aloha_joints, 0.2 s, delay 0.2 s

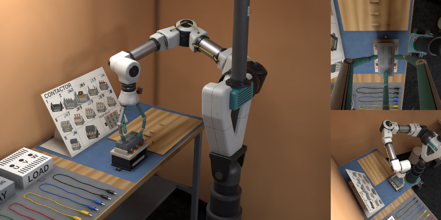R joints 109 18 -107 99 -77 76 102, 443 53 951, 0 0 -100, -91 41 0, 61, tips 0 -36 201, 32 20 202, -32 18 201. Torso joints 336. Base. Camera -693 1411 1886, 52 -74 -42, -81 -58 2
[1.900, 0.313, -1.863, 1.735, -1.338, 1.332, 1.780, 0.35, 0.000, -0.036, 0.201, 0.032, 0.020, 0.202, -0.032, 0.018, 0.201, 0.336, 0.000, 0.000, 0.000]

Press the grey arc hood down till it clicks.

[1.901, 0.315, -1.862, 1.738, -1.337, 1.333, 1.780, 0.23, 0.000, -0.027, 0.199, 0.023, 0.013, 0.200, -0.024, 0.014, 0.199, 0.336, 0.000, 0.000, 0.000]
